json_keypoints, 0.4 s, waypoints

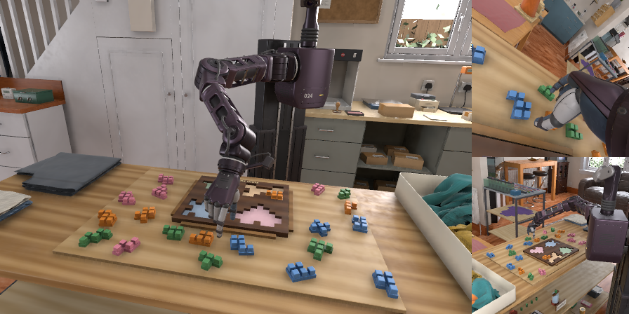R 503 -522 73, 0 1 -100, 69 -73 -1, 39, tips 13 4 104, 12 75 105, 5 37 62, -8 34 56, -18 32 50. Base. Camera 992 -727 444, -85 39 -36, 41 91 3
{"arm": {"points": [503.1, -523.1, 193.4, 482.2, -500.6, 73.7, 522.9, -543.6, 73.2], "thumb": [12.9, 3.9, 104.3], "index": [12.3, 74.7, 105.3], "middle": [5.3, 36.9, 62.1], "ring": [-8.4, 33.8, 55.6], "little": [-18.0, 32.5, 50.3]}, "base": [0.0, 0.0, 0.000]}

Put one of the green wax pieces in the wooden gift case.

{"arm": {"points": [542.0, -579.7, 169.9, 522.5, -557.3, 49.9, 561.3, -602.4, 50.0], "thumb": [12.9, 4.0, 104.3], "middle": [5.3, 37.1, 61.9], "ring": [-8.4, 33.7, 55.5], "little": [-17.8, 32.4, 50.4]}}
